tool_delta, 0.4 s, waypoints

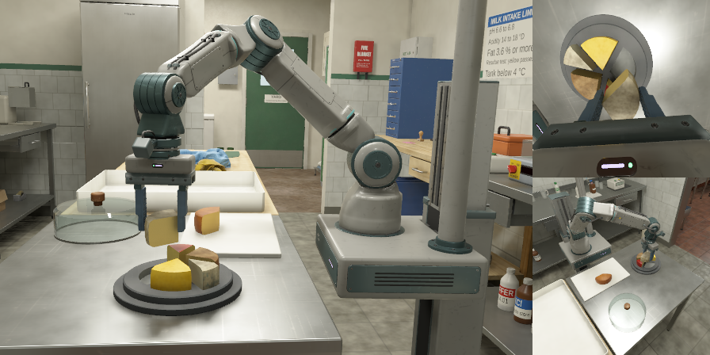R -176 235 844, 1 100 0, -100 1 3, 57. Camera 345, 0 17 99, 100 -3 0

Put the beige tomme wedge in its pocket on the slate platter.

R526505535500500478497
